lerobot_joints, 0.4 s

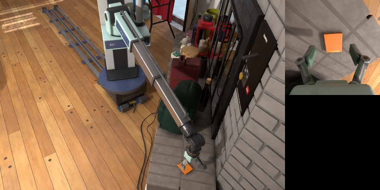R joints -16 73 272 283 0 -73 -4, 981 270 75, 0 0 -100, 35 -94 0, 83. Torso joints 333. Base. Camera 1537 -116 1214, -71 14 -69, 19 98 0
{"j1.pos": -16.1, "j2.pos": 72.8, "j3.pos": 271.6, "j4.pos": 282.9, "j5.pos": 0.3, "j6.pos": -72.8, "j7.pos": -4.4, "grip.pos": 86, "t1.pos": 333.0, "forward.pos": 0.0, "left.pos": 0.0, "turn_left.pos": 0.0}

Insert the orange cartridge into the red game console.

{"j1.pos": -16.2, "j2.pos": 72.4, "j3.pos": 274.0, "j4.pos": 285.3, "j5.pos": 0.0, "j6.pos": -72.4, "j7.pos": -5.9, "grip.pos": 86, "t1.pos": 333.0, "forward.pos": -0.1, "left.pos": 0.0, "turn_left.pos": 0.0}
